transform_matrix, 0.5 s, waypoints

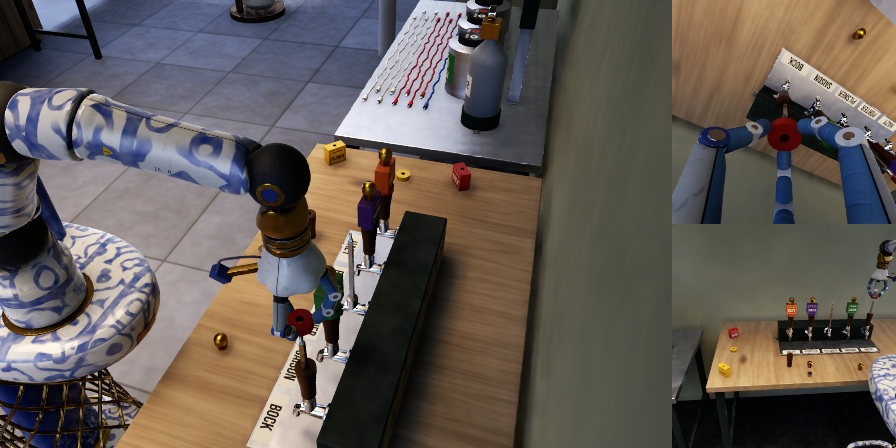R 576 -2 327, 1 1 -100, -1 100 1, 35, tips 0 -25 146, 22 13 146, -22 13 146. Base. Camera 816 -451 941, -28 70 -66, 94 33 -4
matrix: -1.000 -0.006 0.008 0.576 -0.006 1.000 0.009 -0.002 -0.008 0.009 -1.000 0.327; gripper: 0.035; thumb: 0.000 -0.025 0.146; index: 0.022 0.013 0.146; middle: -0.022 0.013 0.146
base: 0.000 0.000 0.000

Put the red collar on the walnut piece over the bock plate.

matrix: -1.000 -0.006 0.008 0.576 -0.006 1.000 0.009 -0.002 -0.008 0.009 -1.000 0.278; gripper: 0.020; thumb: 0.000 -0.018 0.144; index: 0.013 0.009 0.143; middle: -0.012 0.006 0.142
